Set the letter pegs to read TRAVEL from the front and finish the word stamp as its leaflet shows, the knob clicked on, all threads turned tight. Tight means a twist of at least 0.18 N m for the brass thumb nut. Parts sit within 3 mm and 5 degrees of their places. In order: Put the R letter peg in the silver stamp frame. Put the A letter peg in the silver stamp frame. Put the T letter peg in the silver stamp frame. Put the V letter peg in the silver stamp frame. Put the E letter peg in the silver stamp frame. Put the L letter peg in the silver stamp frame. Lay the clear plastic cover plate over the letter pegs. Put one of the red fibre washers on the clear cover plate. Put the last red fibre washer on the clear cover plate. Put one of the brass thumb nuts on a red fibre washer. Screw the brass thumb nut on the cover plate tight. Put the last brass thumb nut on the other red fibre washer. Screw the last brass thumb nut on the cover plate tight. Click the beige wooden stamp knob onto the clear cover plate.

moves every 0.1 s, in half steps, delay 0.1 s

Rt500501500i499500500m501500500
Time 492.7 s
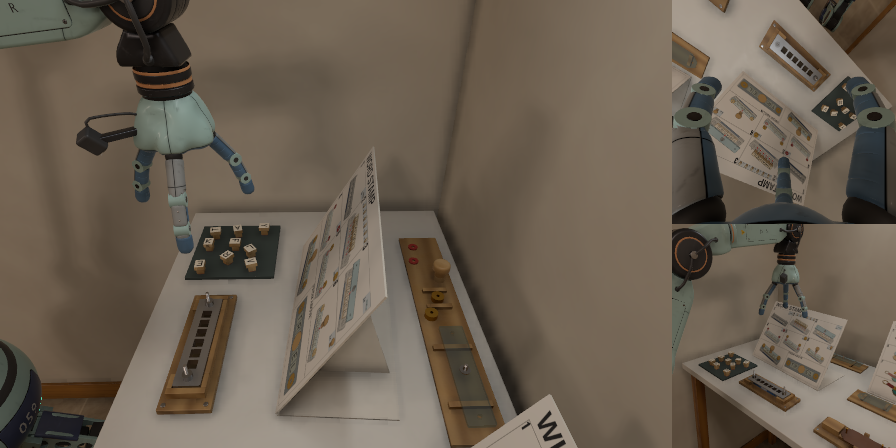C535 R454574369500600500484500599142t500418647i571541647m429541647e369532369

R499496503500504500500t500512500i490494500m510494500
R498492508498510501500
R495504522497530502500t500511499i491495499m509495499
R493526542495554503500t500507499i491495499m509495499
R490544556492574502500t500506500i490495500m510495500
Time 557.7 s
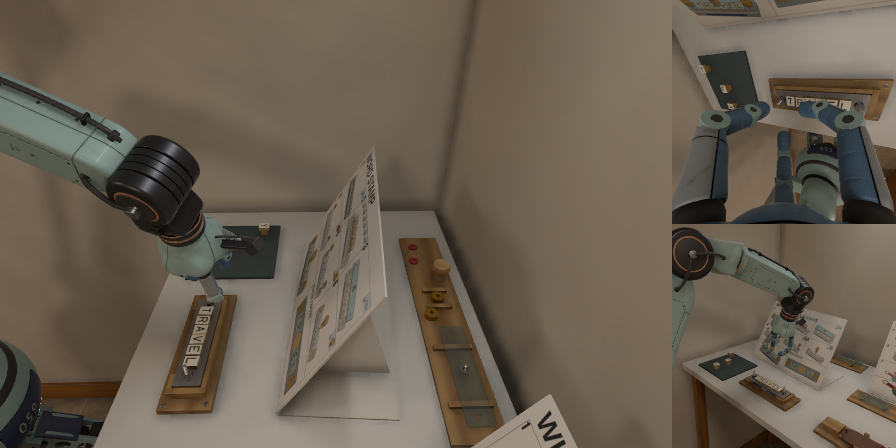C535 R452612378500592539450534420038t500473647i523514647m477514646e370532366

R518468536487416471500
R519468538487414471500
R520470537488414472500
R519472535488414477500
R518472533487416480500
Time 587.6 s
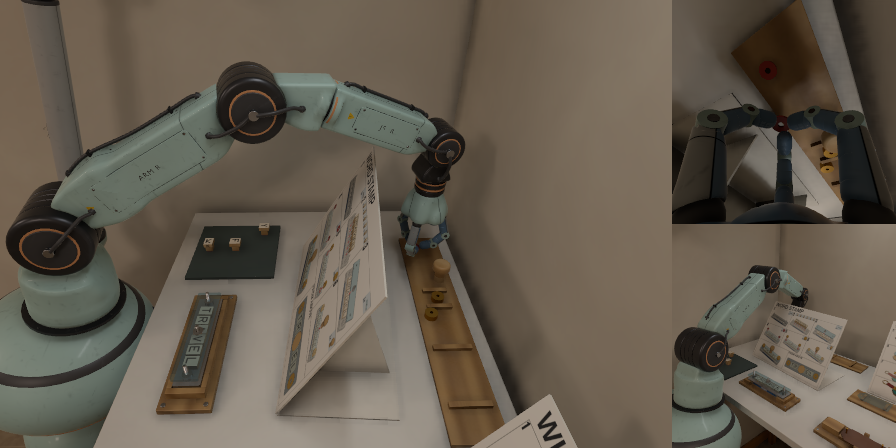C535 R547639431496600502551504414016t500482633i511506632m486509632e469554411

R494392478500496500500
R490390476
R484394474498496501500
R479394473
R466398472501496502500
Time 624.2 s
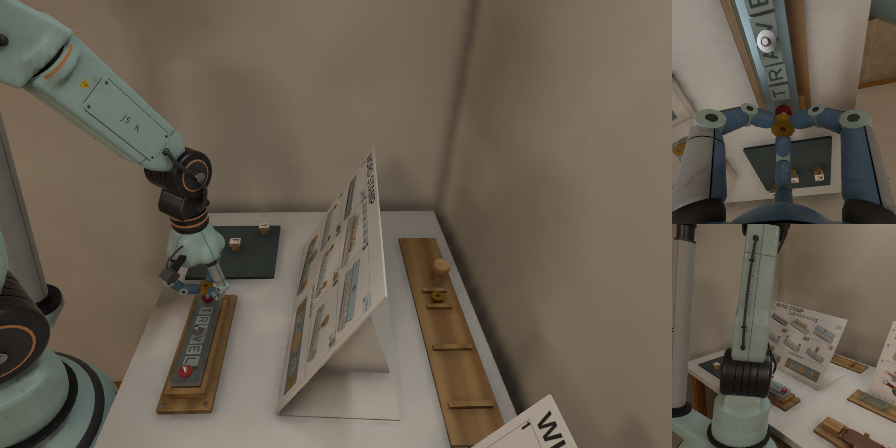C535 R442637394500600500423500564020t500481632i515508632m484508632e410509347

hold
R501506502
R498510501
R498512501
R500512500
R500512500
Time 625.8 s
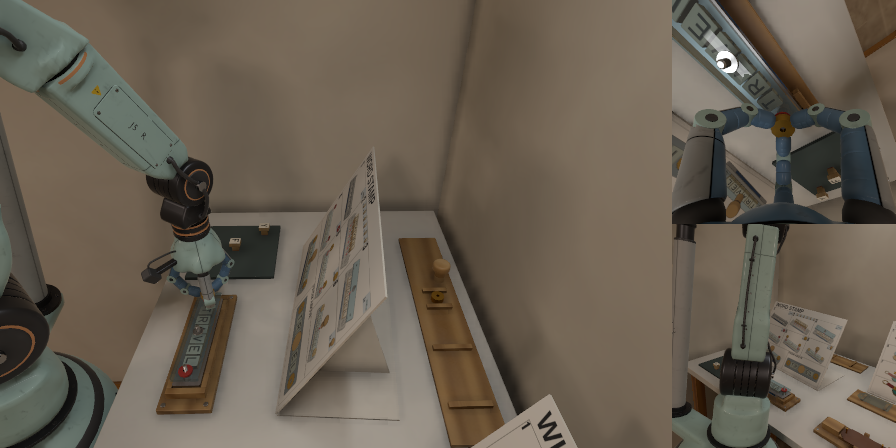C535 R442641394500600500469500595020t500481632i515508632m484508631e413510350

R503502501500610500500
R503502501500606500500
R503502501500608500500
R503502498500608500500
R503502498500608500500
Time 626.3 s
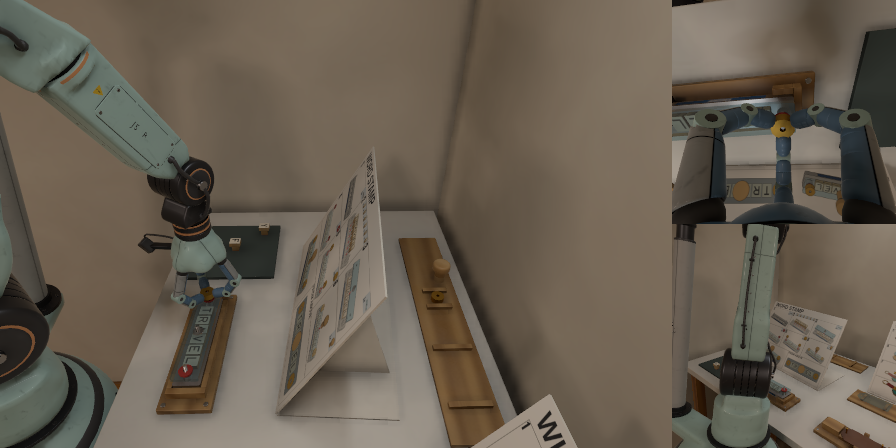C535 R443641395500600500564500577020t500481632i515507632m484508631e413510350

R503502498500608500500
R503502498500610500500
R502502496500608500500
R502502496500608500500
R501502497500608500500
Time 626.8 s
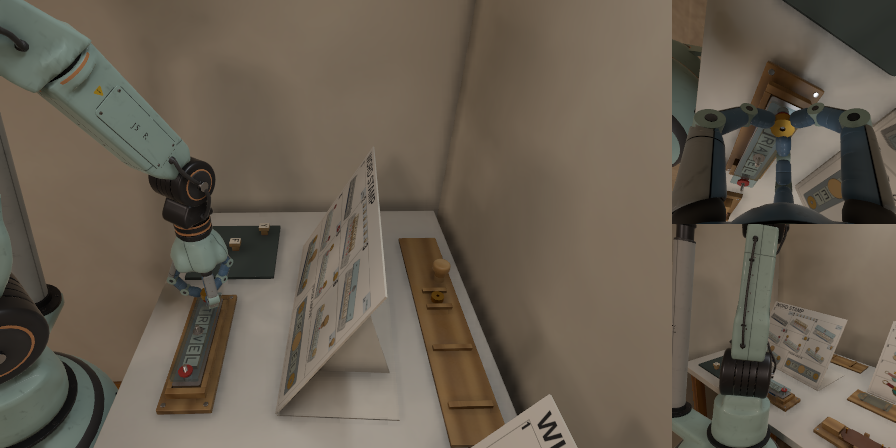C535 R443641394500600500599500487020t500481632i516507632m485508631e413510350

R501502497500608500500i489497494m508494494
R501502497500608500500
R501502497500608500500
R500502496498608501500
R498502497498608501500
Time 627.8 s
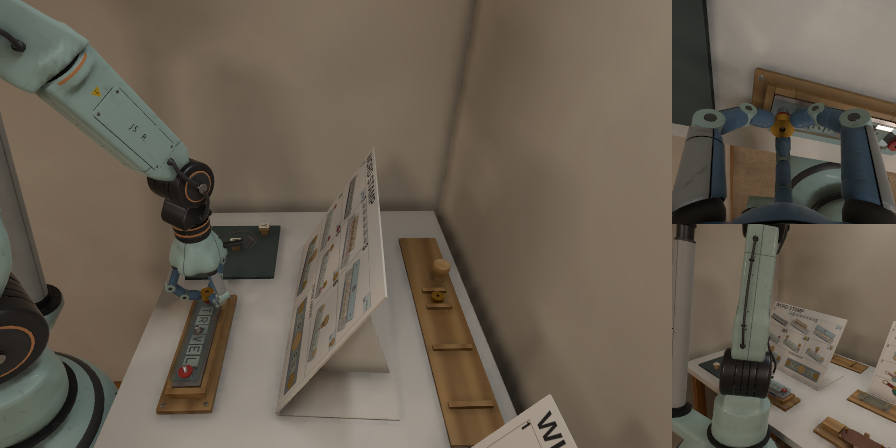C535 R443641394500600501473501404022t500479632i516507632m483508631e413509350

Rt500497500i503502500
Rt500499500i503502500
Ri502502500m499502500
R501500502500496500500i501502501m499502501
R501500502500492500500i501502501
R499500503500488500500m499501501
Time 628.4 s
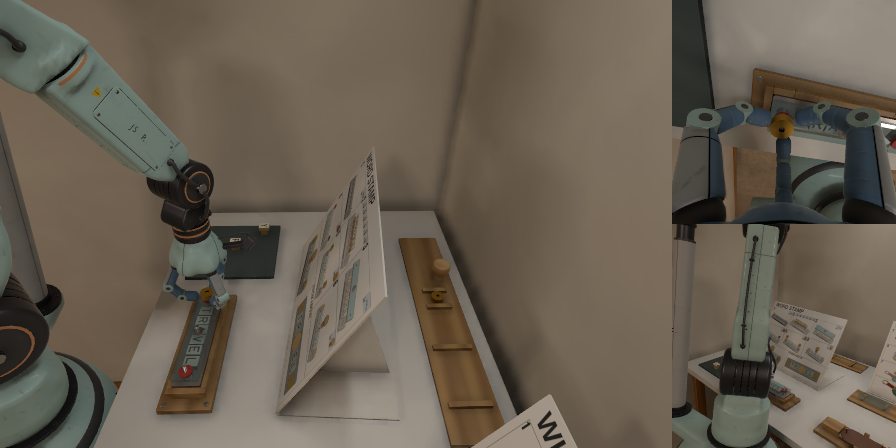C535 R443641394500600500473500404030t500476632i520510632m480511632e413510350

R499500503500484500500
R501500502500484500500
R500500500500482500500t500500501
R500500500500452500500
R500500500500416500500
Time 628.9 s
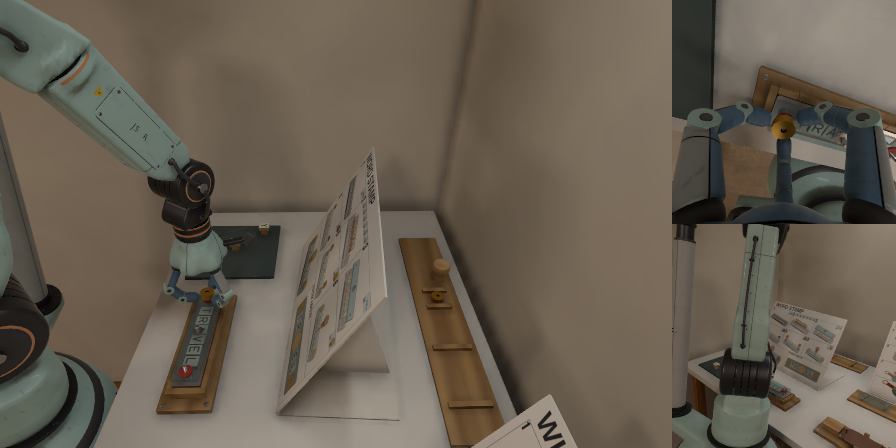C535 R443641394500600500487500401032t500476632i521512633m480512632e413510350

R500500500500398500500
R500500500500396500500
R500500500500396500500
R500500500500396500500
R500500500500396500500
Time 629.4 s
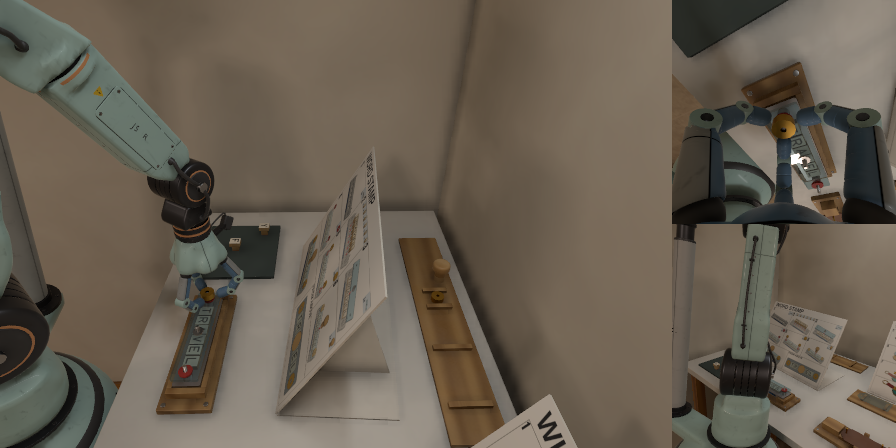C535 R443641394500600500569500428032t500476633i521512633m480512632e413510350

R500500500500396500500
R500500500501396502500
R500500500501396502500
R500500500500394500500
R500500500500394500500
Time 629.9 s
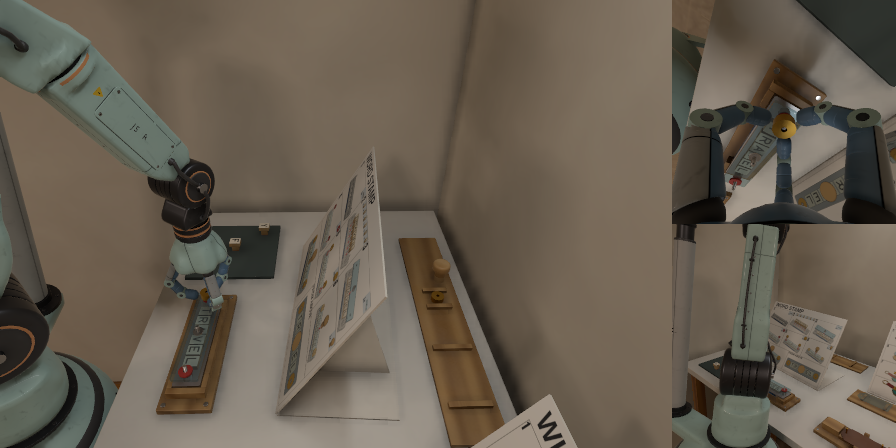C535 R443641394500600500599500517032t500476633i521512633m480512632e413510350

R500500500500396500500
R501500502500396500500
R500500500500396500500
R500500500500396500500
R500500500500398500500
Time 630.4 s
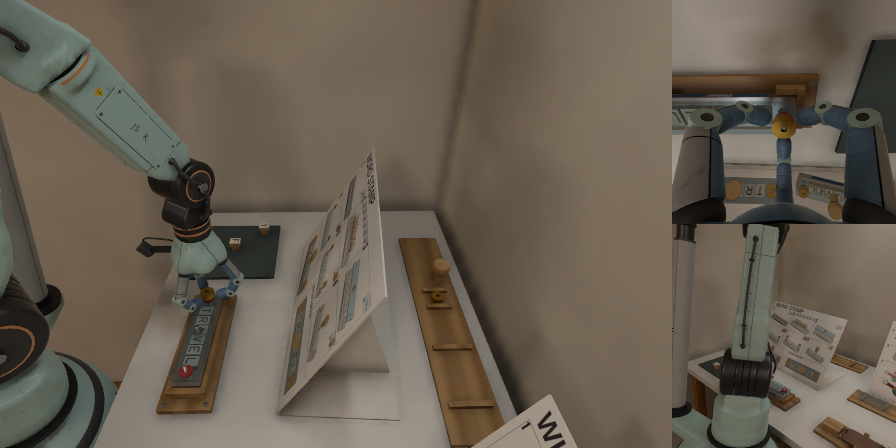C535 R443641394500600500540500592032t500476633i521512633m480512632e413510350

R500500500500394500500
R500500500500396500500
R500500500500396500500
R500500500500394500500
R500500500500394500500
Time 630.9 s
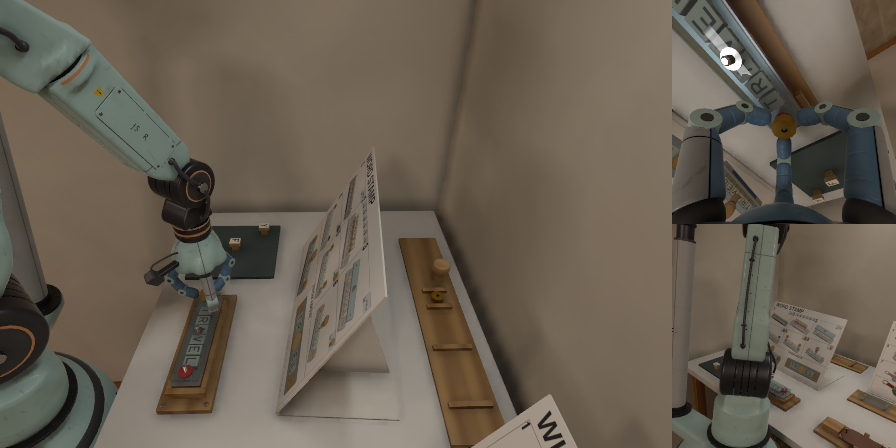C535 R443641394500600500447500585032t500476633i521512633m480512632e413510350

R500500500500394500500
R500500500500396500500
R500500500500396500500
R500500500500394500500t500505500i495498500m504498500
R500500500500396500500
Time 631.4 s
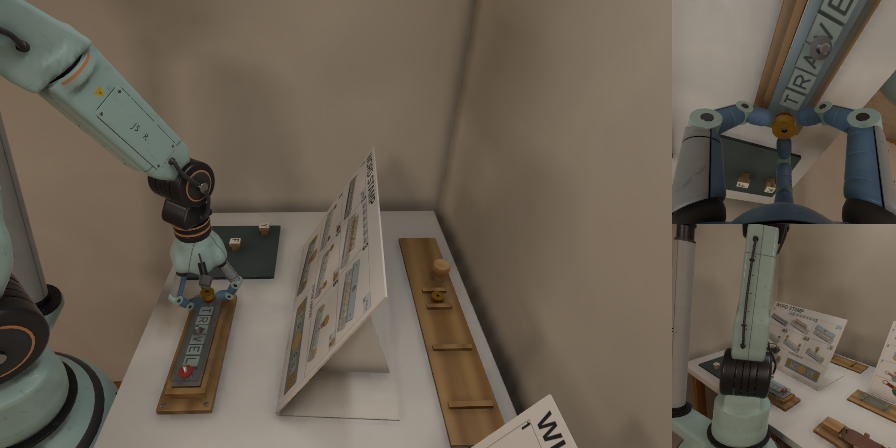C535 R443641394500600500400500502032t500476633i521512633m480512632e413510350

R500500500501400502500t500505500i495498500m504497500
R500500500501424502500t500504500i496497500m504497500
R500500500500452500500t500499500i500499500m504497500
R500500500500490500500t500501498i497497498m504499498
R500500500500528500500t500504496i493496495m507497495
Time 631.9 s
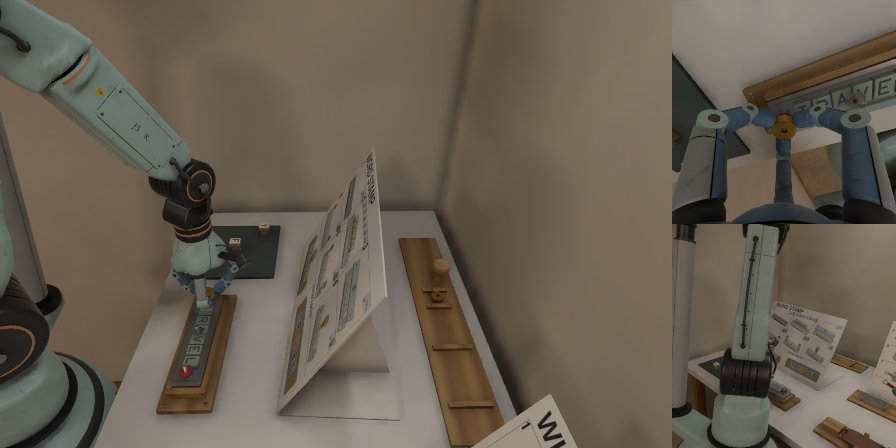C535 R443641394500600500426500432022t500481634i516510633m483509633e413510350

R502500499500564500500t500506496i492496494m508497494
R500500500500590500500t500505497m507497495
R500500500499604498500i492497495m507496495
R500498500499606498500i491497495m508495495
R500498500500606500500t500506497i490496494m509494494
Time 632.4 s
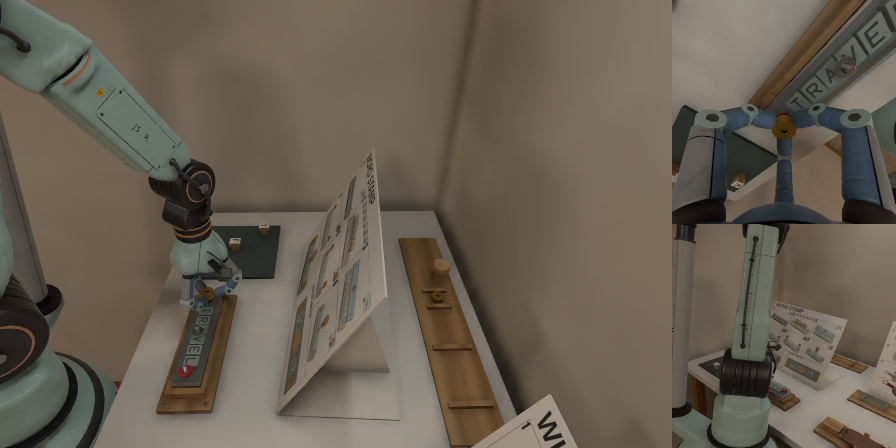C535 R443641394500600500401500487020t500482632i516508632m485509632e413510350

R500498500500606500500i489496494
R500500500500608500500
R500500500500606500500
R500498500500606500500
R501498502500604500500
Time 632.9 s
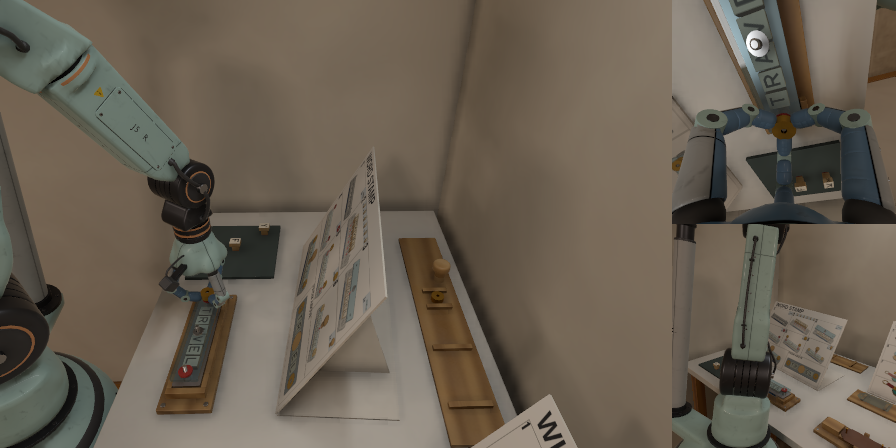C535 R443641394500600500435500576020t500482632i515508632m485509632e413510350

R501498502500606500500
R500498500500606500500
R500500500500606500500
R500500500500604500500i489497493m509493493
R502498499500604500500
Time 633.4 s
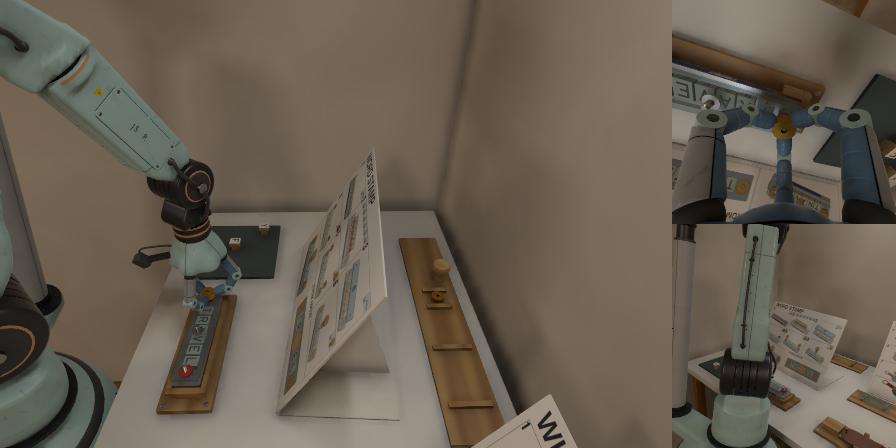C535 R442641394500600500528500596020t500482632i516508632m485509632e413510350

R502498499500606500500
R500498500500606500500
R500500500500608500500
R502500499500606500500
R502498499500606500500
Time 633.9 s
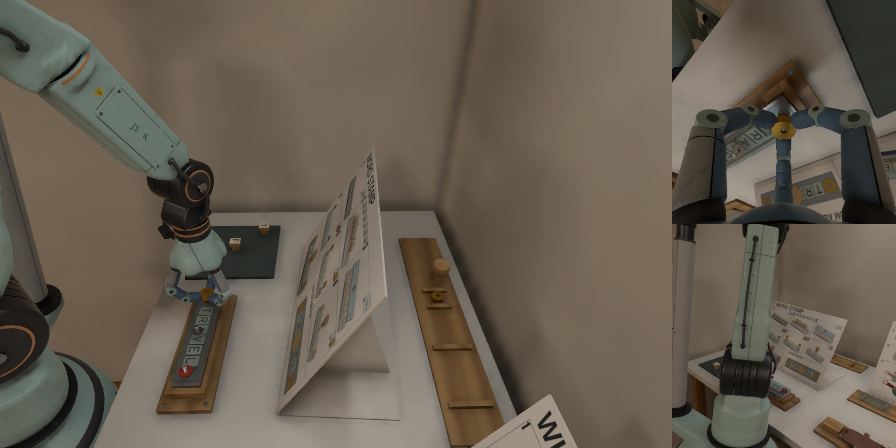C535 R442641394500600500595500530019t500482632i515508632m484509632e413510350

R500498500500606500500
R500498500500606500500
R500498500500606500500
R500500500500606500500
R500500500500606500500
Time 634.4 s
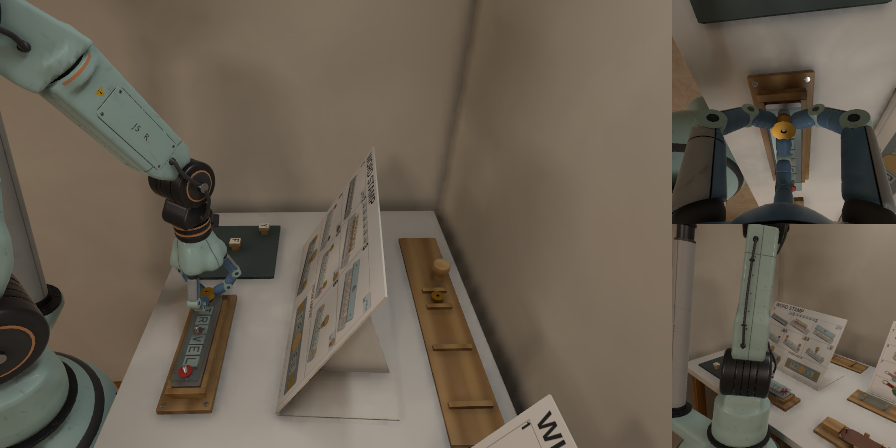C535 R443641394500600500578500437020t500482632i515508632m484509632e413510350

R500498500499606498500
R500498500499606498500
R500498500500600500500t500504498i492498496m508495495
R500498500500578500500t500501499i497499498m503498498
R500498500500552500500t500499500i501500500m499500500
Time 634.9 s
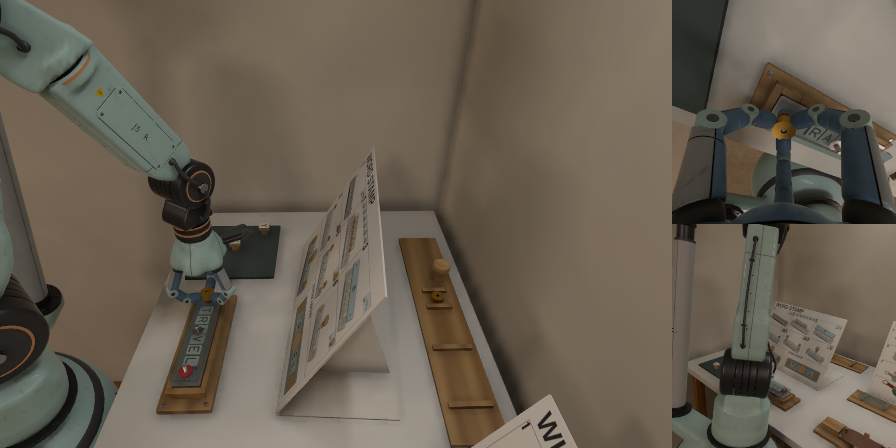C535 R443641394500600500491500400020t500482632i515508632m484509632e413510350

R500498500500526500500t500497500i503502500m497501500
Rt500495500i503503500m496502500
R500500500t500496500
Rt500498500i502502500
R500500500500496500500i502501500m499501500
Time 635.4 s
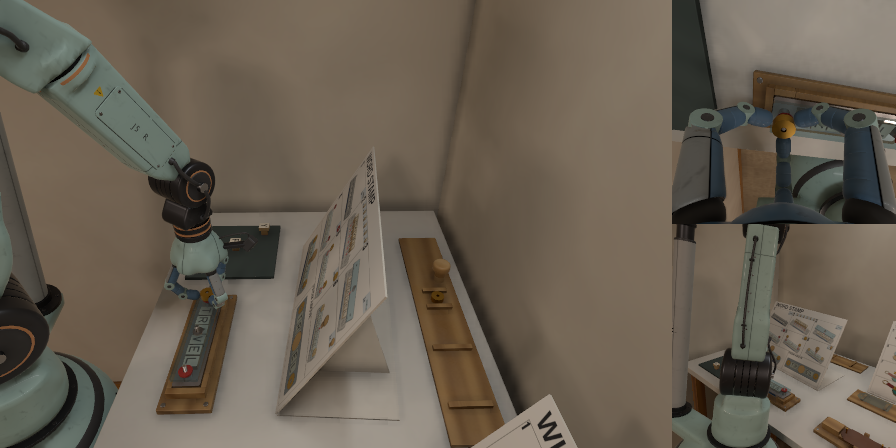C535 R443641394500600500468500405029t500477632i518511632m480511632e413510350

R500500500500484500500
R500502500500464500500
R500502500500434500500t500499500
R500500500500408500500
R500500500500398500500
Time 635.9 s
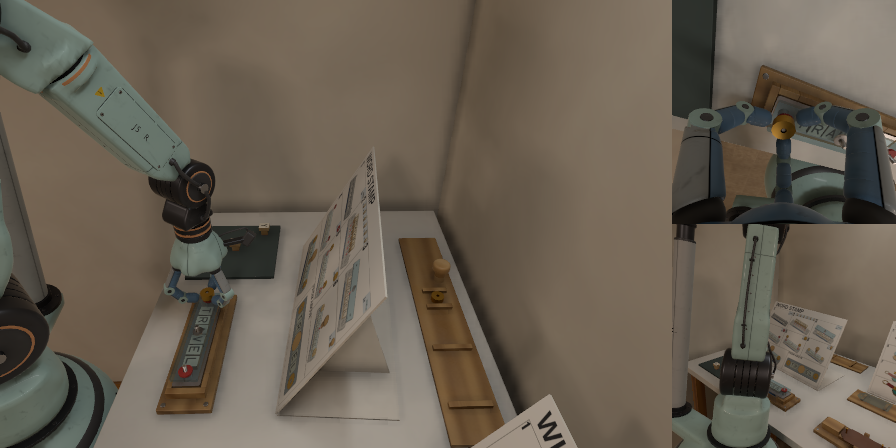C535 R443641394500600500495500400031t500477632i520512632m479511632e413510350

R500500500500394500500
R500500500500396500500
R500500500500394500500
R500500500501396502500
R500500500501396502500
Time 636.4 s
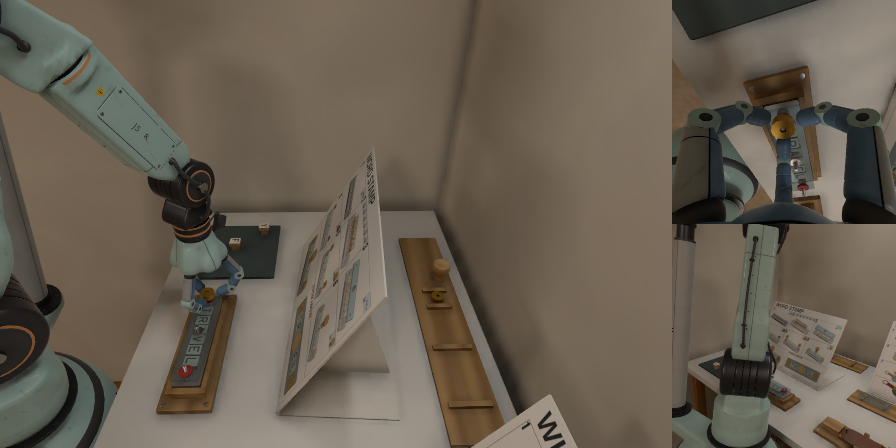C535 R443641394500600500580499441032t500476632i520512632m479511632e413510350

R500500500500396500500
R500500500500394500500
R500500500500396500500
R500500500501394502500
R500500500501396502500
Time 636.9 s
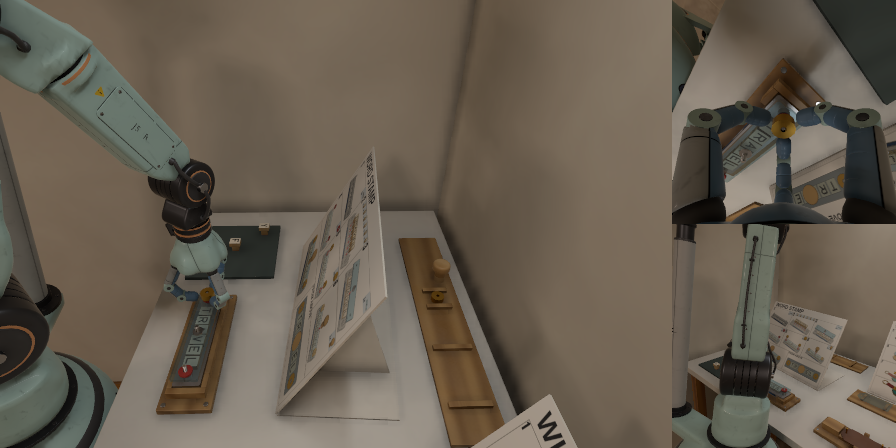C535 R443641394500600500594500534032t500476632i520512632m479511632e413510350

R500500500500396500500
R500500500500396500500
R500500500500394500500
R500500500500396500500
R500500500500394500500
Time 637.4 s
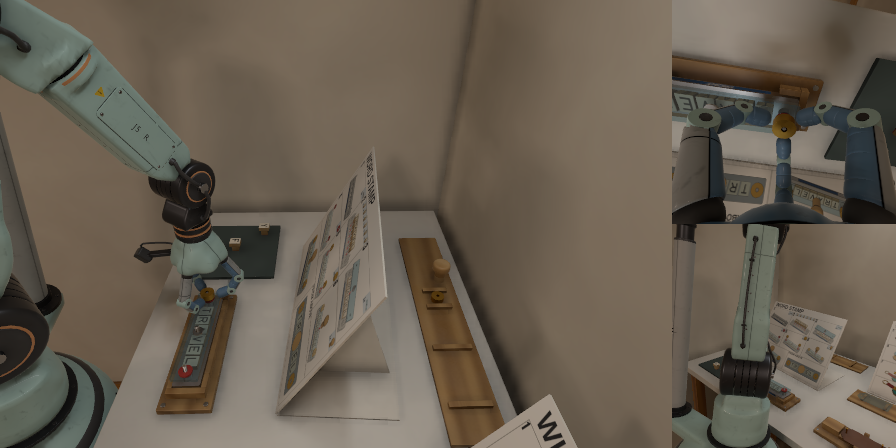C535 R443641394500600500524500597032t500476632i520512632m479511632e413510350

R500500500500396500500
R500500500500396500500
R500500500500396500500
R500500500500394500500
R500500500500396500500
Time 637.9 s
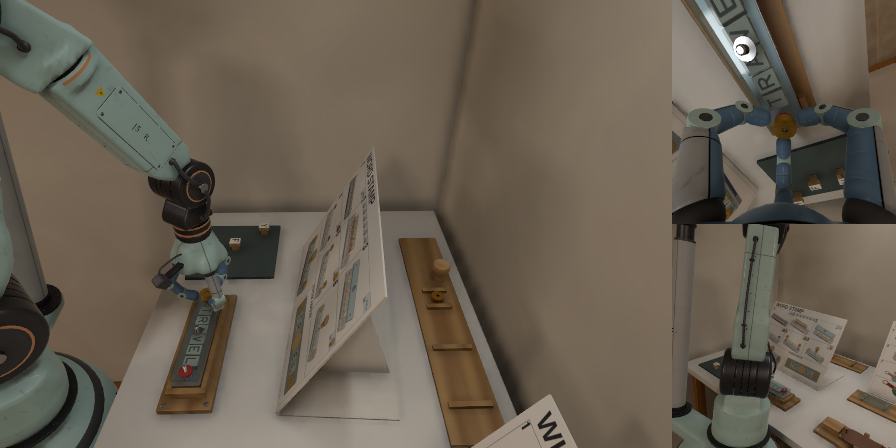C535 R443641394500600500432500573032t500476632i520512632m479511632e413510350

R500500500501396502500
R500500500501394502500
R500500500500394500500t500505500i496498500m504498500
R500500500502394499500
R500500500502398499500i496498500m504498500
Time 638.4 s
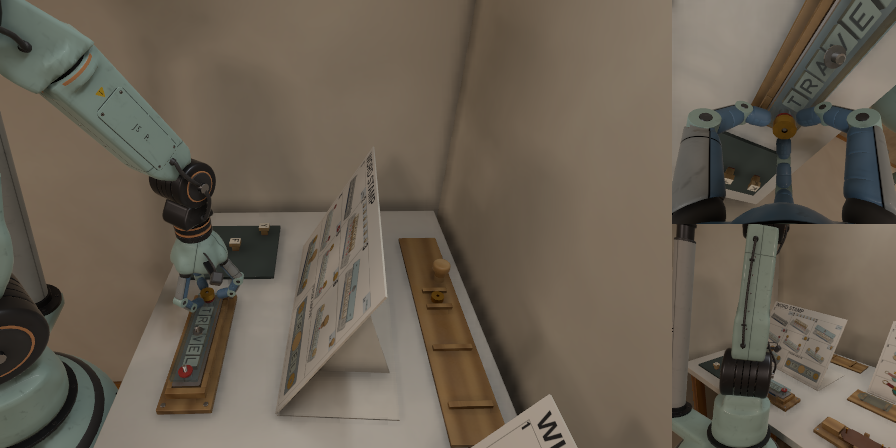C535 R443641394500600500401500485030t500477632i520511632m480511632e413510351

R500500500500422500500t500503500i496498500m504498500
R500500500500452500500t500503500i496497500m501500500
R500500500500492500500t500499500i499499499
R500500500500528500500t500501499i496497497m505498497
R500500500500564500500t500504496i493495494m509496494
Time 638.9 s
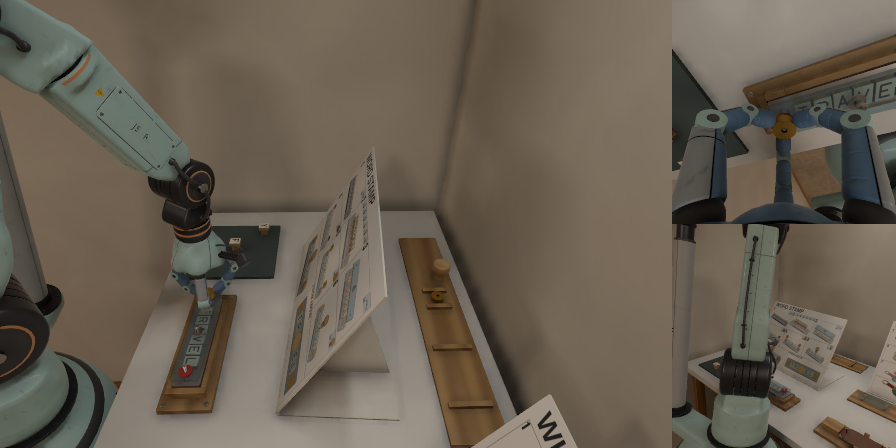C535 R443641394500600500425500434022t500481633i516510633m483509633e413510350

R500500500500592500500i492496495
R500500500500604500500
R500500500500606500500t500505498i491497495m508494495
R500498500500604500500t500505497i490497494
R500498500500608500500t500506497i489497494m509493494
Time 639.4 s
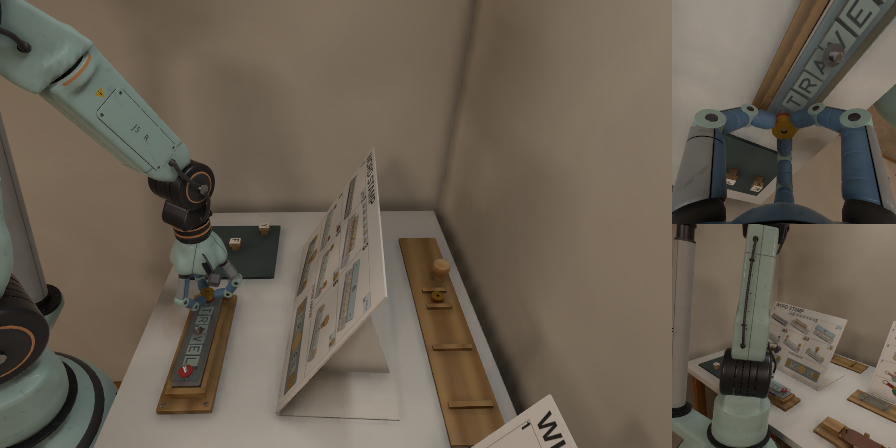C535 R443642394500600500400500507020t500482631i516507632m485510632e413510350

R500498500498604501500
R500498500498604501500
R501500502500604500500
R501500502500606500500
R502498499500608500500
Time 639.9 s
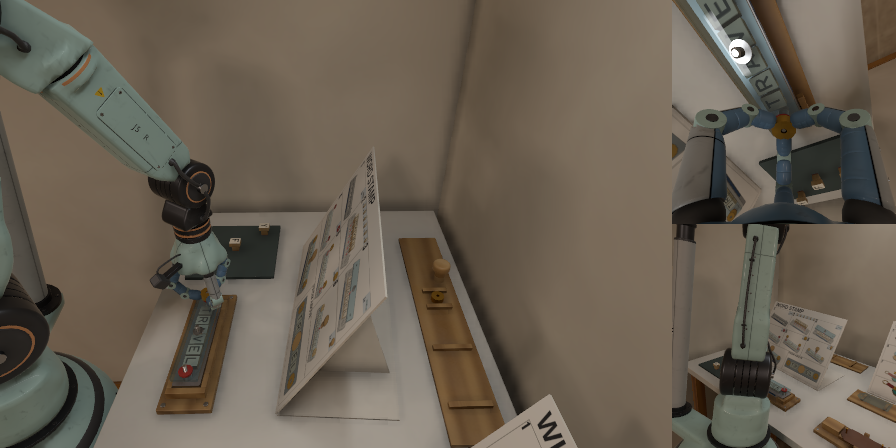C535 R442642394500600500451500587020t500482631i515508632m484509632e413510350

R502498499500606500500
R500500500500604500500
R500500500498606501500
R502498499498606501500
R502498499500604500500
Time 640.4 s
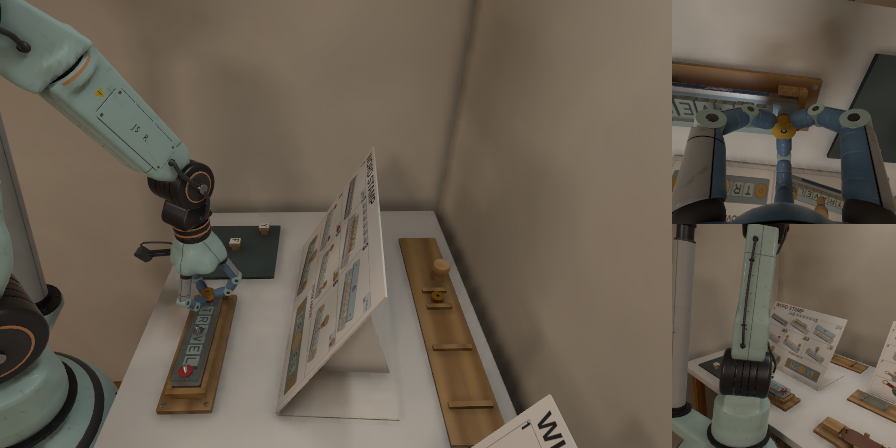C535 R443642394500600500547500588020t500482631i515508632m484509632e413510351

R500500500500606500500
R500500500500608500500
R500498500500606500500
R502498499500606500500i489498494m509492494
R502498499500606500500
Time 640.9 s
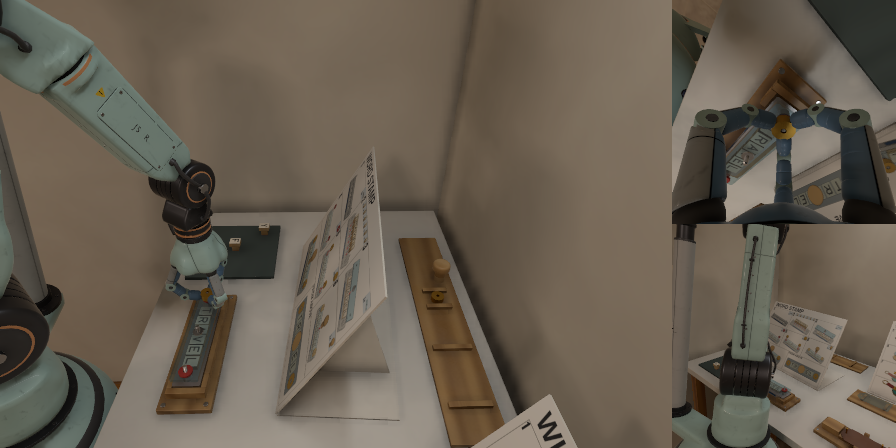C535 R443642394500600500599500510019t500482631i515507632m484509632e413510351

R500500500499606498500
R499500498499606498500
R499498498500604500500
R500498500500606500500
R500498500500606500500
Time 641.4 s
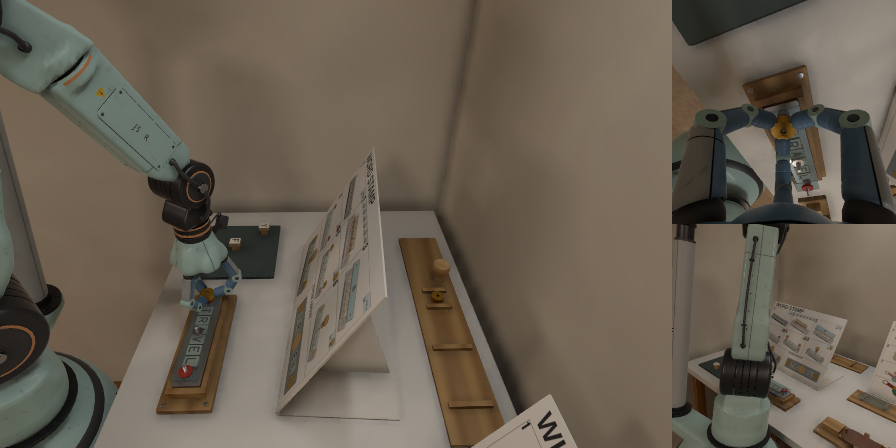C535 R443642394500600500563500422020t500482631i514508632m484508632e413510350

R500498500500606500500
R500498500500600500500t500504498i493498496m508495495
R500500500500578500500t500501499i497499498m503498498
R500500500499552498500t500499500i501500500m499500500
R500498500499524498500t500497500i502502500m497501500
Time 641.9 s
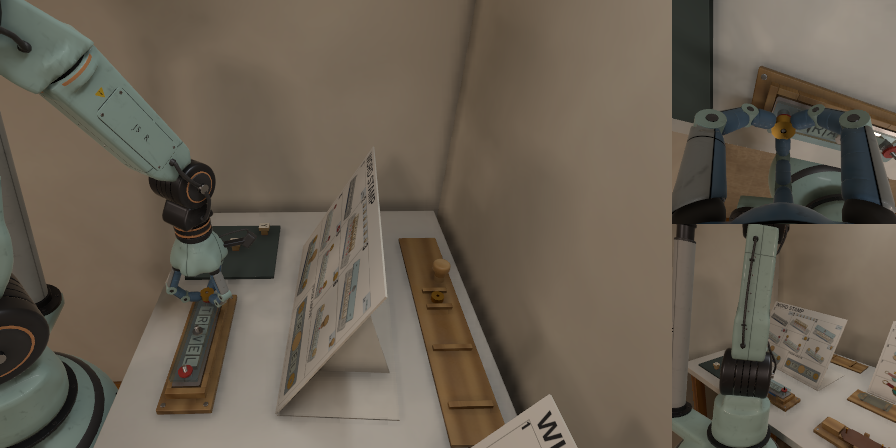C535 R443642394500600500478500403020t500481632i515508632m483508632e413510350

Rt500496500i503503500m496502500
hold
R500500500500500500500i503502500
R500500500500498500500i503501500m499501500
R500502500500484500500t500499501m500501500
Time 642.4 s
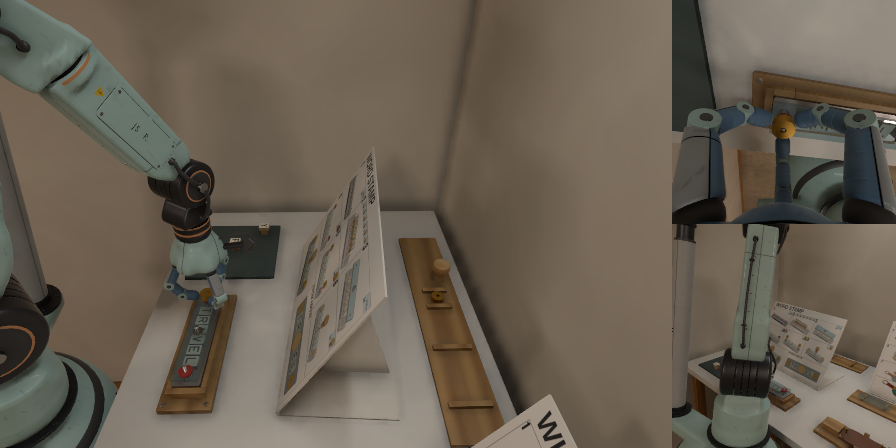C535 R443641394500600500467500406029t500477632i518511632m479510633e413510350

R500502500500464500500m500501500
R500502500500434500500
R500500500501408502500m500501500
R500500500501396502500
R500500500500394500500
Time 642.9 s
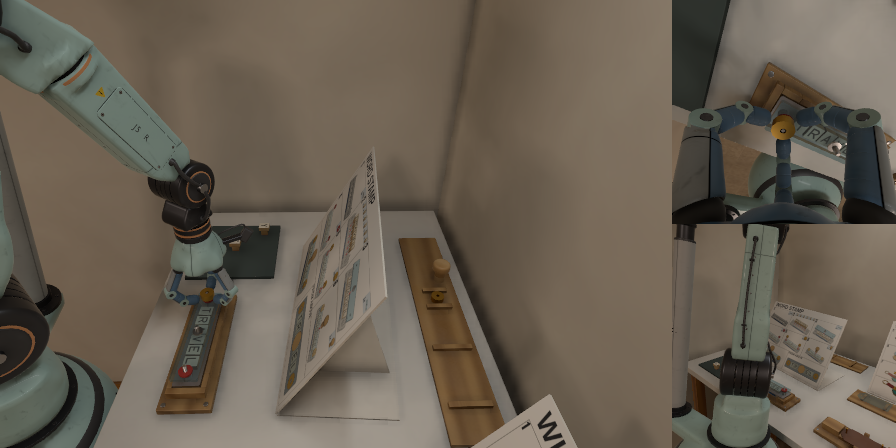C535 R443642394500600500513500401032t500476633i520512632m479511633e413510351

R500500500500394500500
R500500500500394500500
R500500500500394500500
R500500500500394500500
R500500500501394502500
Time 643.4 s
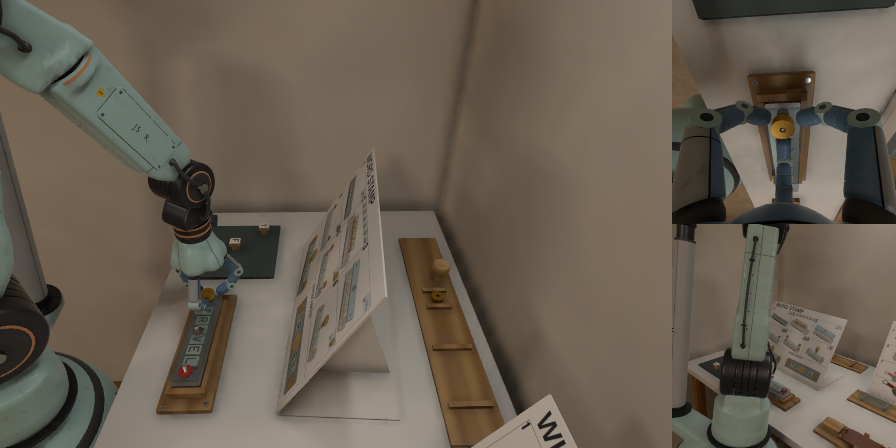C535 R443642394500600500590500456032t500476633i520512632m479512633e413510351

R500500500501394502500
R500500500500394500500
R500500500500394500500
R500500500500396500500
R500500500500396500500
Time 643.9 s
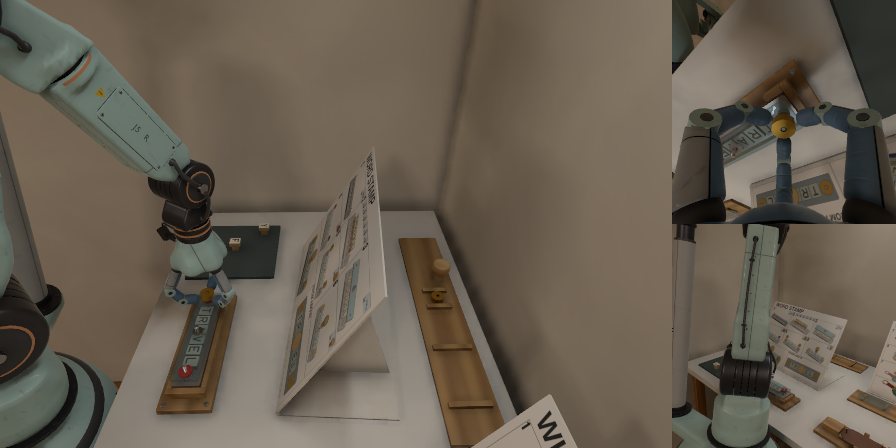C535 R443642394500600500585500552032t500476633i520512632m479512633e413510351

R500500500500394500500
R500500500500394500500
R500500500500394500500
R500500500500394500500
R500500500500394500500
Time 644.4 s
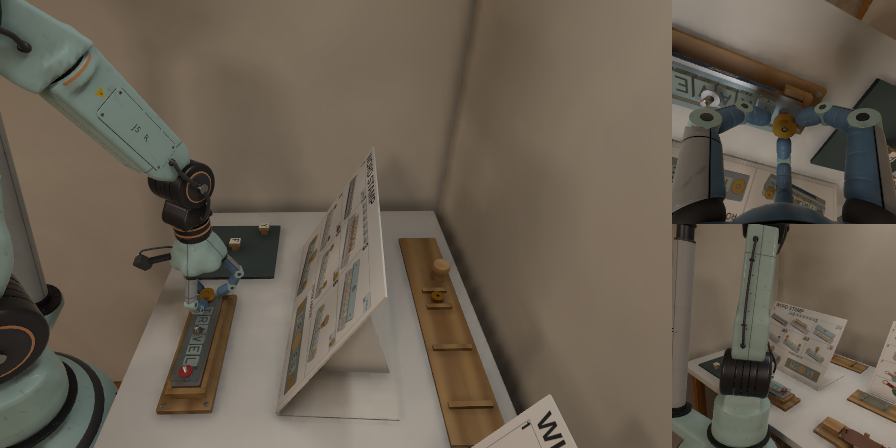C535 R443642394500600500503500600032t500476633i520512632m479512633e413510350

R500500500500394500500
R500500500500394500500
R500500500500394500500
R500500500500394500500
R500500500500394500500
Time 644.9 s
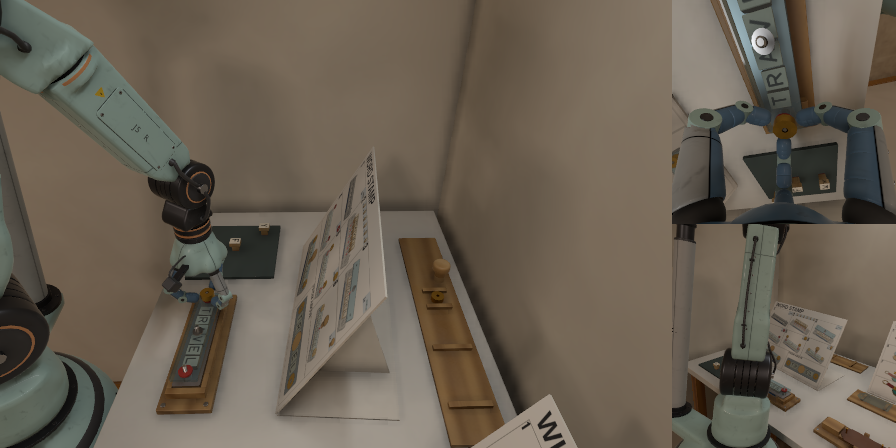C535 R443642394500600500419500558032t500476633i520512632m479512633e413510351

R500500500500394500500
R500500500500394500500t500505500i496498501m505497500
R500500500500394500500
R500500500500398500500t500505500i496498500
R500500500500422500500t500504500i495497500m505497500
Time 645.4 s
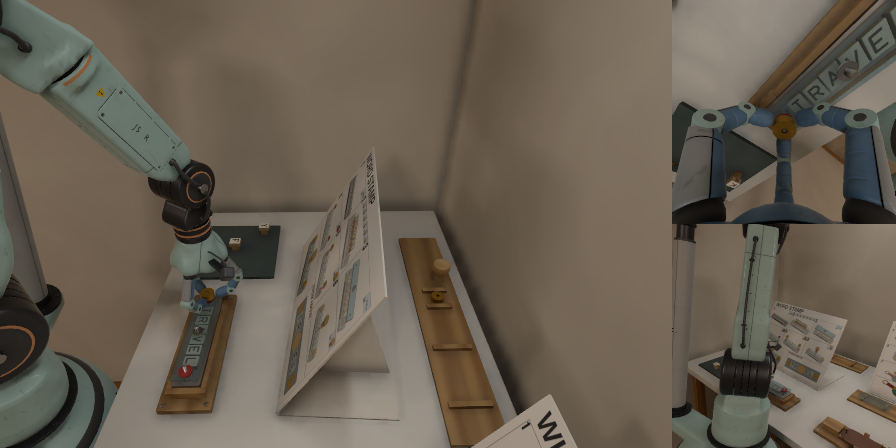C535 R443642394500600500407500463026t500479633i518511633m482510633e414510351

R500500500500452500500t500499500i495497500m500500499
R500500500500492500500t500500499i498499499m503500498
R500500500500528500500t500503497i495497495m507498495
R500500500500564500500i495497495m508497496
R500500500500592500500
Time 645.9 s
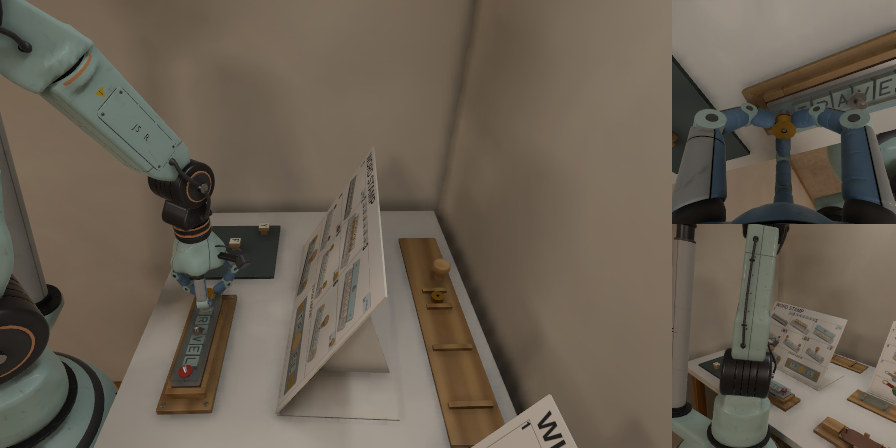C535 R443642394500600500422500438022t500481632i516509633m483509633e414510351

R500500500500604500500i494498496
R500498500500604500500t500504498i492497496m507495496
R500498500500604500500t500505497i491497495m508495495
R500498500500606500500t500506497i490496494m509494494
R500500500500604500500t500507496i489496493m510494493
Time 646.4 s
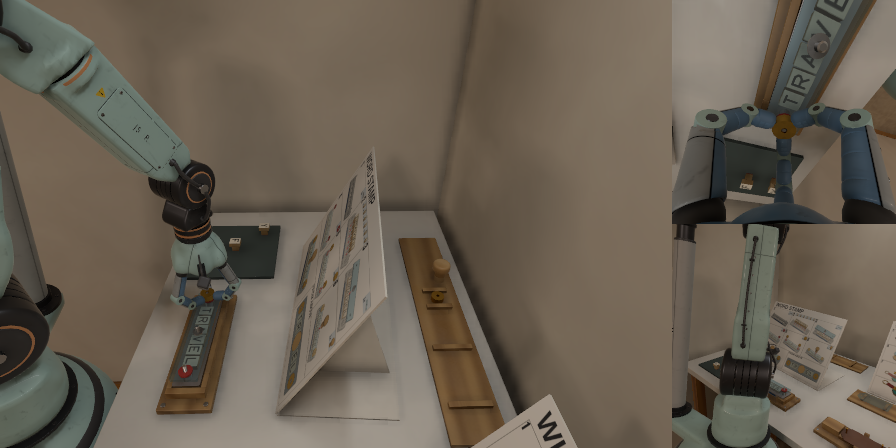C535 R443642394500600500403500526020t500481632i516508632m484509632e414510351

R500500500500604500500
R500498500500608500500
R500498500498608501500t500506497m509493494
R500498500498606501500
R500498500500606500500
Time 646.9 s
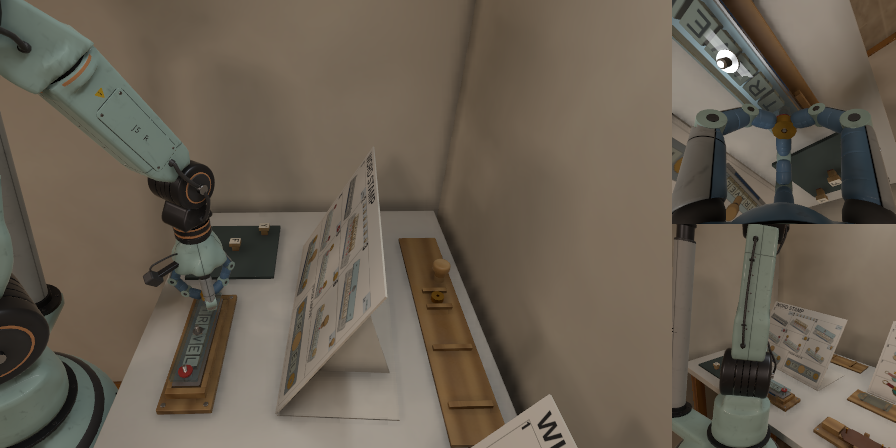C535 R443642394500600500468500595020t500482632i516508632m484509632e414510351

R500498500500606500500
R500500500500606500500
R500500500500606500500
R500498500500604500500
R502498499500604500500
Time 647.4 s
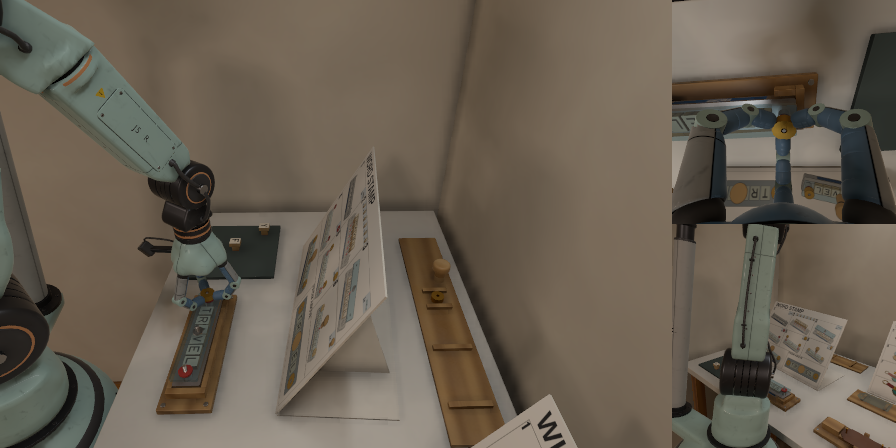C535 R442642394500600500562500578020t500482632i515508632m484508632e414510351

R502498499500606500500
R500500500500606500500
R500500500500606500500
R500498500500604500500
R502498499500606500500
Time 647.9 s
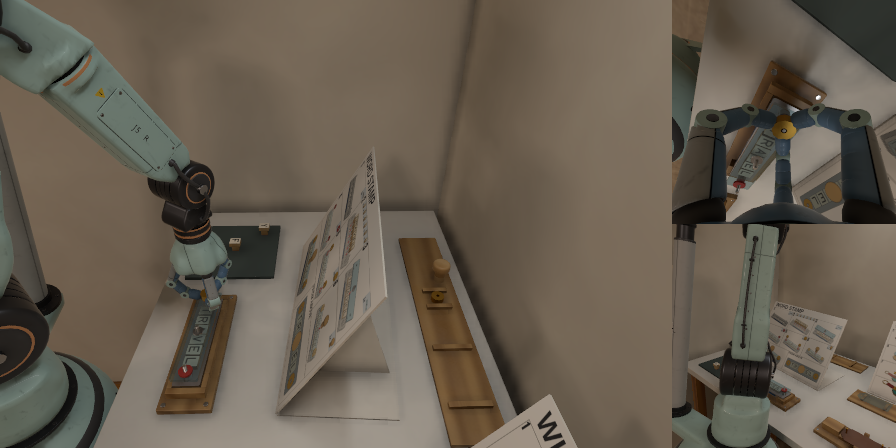C535 R443642394500600500600500492020t500482632i515508632m484508632e414510351

R502498499500606500500
R500498500500604500500
R500500500500606500500
R500500500500606500500
R500498500500606500500
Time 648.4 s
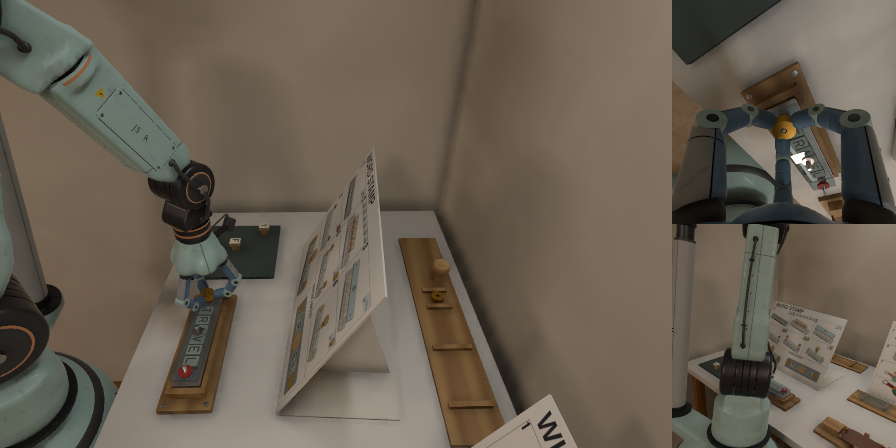C535 R443642394500600500548500412020t500482632i515508632m484507632e414510351

R500498500500600500500t500505497i492497495m508496495
R500498500498578501500t500502499i497499498m503498498
R500498500498552501500t500499500i501500500m499500500
R500498500499526498500t500497500i503501500m497501500
Rt500495500i504502500m496502500
